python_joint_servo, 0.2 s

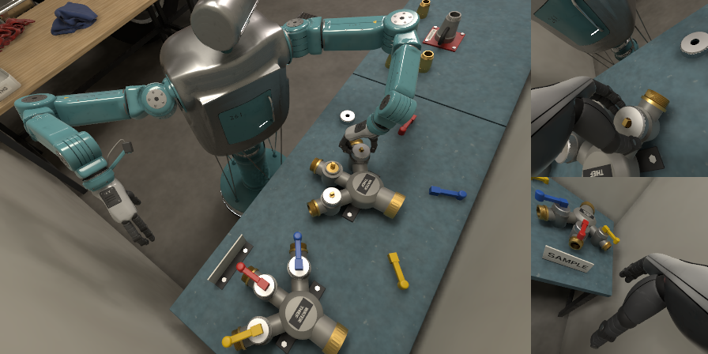R joints 62 110 -29 129 -83 66 -150, 403 -411 242, 0 0 -100, 100 0 0, 96, tips 15 -12 123, 21 106 124, 4 106 125. L joints 113 52 -101 101 119 -86 -91, 461 250 111, 18 16 -97, 71 66 24, 54, tips 17 -11 125, 24 -80 126, 6 -79 125. Torso joints 209. Base. Camera 821 -185 878, -49 14 -86, 47 87 -12
right.servo_j([1.087, 1.926, -0.512, 2.247, -1.456, 1.149, -2.621])
right.gripper.move(0.096)
right.move_thumb(0.015, -0.012, 0.123)
right.move_index(0.021, 0.106, 0.124)
right.move_middle(0.004, 0.106, 0.125)
left.servo_j([1.979, 0.915, -1.763, 1.757, 2.079, -1.504, -1.591])
left.gripper.move(0.054)
left.move_thumb(0.017, -0.011, 0.125)
left.move_index(0.024, -0.080, 0.126)
left.move_middle(0.006, -0.079, 0.125)
torso.move(0.209)
base.move(0.000, 0.000, 0.000)

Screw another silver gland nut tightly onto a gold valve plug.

right.servo_j([1.086, 1.926, -0.511, 2.248, -1.457, 1.149, -2.619])
left.servo_j([2.064, 0.917, -1.824, 1.871, 1.964, -1.465, -1.480])
left.gripper.move(0.059)
left.move_thumb(0.017, -0.008, 0.125)
left.move_index(0.024, -0.083, 0.126)
left.move_middle(0.006, -0.082, 0.125)
